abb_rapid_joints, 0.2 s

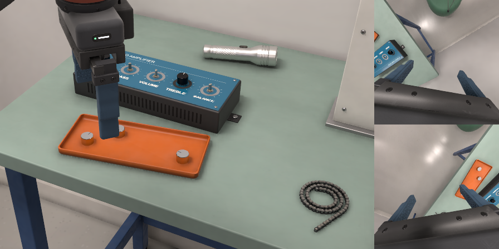R joints -13 100 4 109 96 -78 20, 611 -644 259, 0 0 -100, 0 100 0, 110. L joints 135 17 -140 119 123 -47 68, 640 36 300, 0 0 -100, 0 100 0, 110. Torso joints 784. Camera 508 -1171 616, 31 74 -60, 93 -36 3
T_ROB_R: MoveAbsJ [-13.4,100.4,4.5,109.3,96.4,-77.8,20.1], vmax, fine, tool0;
T_ROB_R: g_MoveTo 110.0;
T_ROB_L: MoveAbsJ [135.4,17.4,-140.1,118.5,122.9,-47.1,68.1], vmax, fine, tool0;
T_ROB_L: g_MoveTo 110.0;
Set_torso [783.7];

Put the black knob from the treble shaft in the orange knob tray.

T_ROB_R: MoveAbsJ [-13.4,100.4,4.8,109.2,96.6,-78.1,20.0], vmax, fine, tool0;
T_ROB_L: MoveAbsJ [135.5,17.7,-139.9,118.5,123.1,-47.5,67.9], vmax, fine, tool0;
Set_torso [756.5];
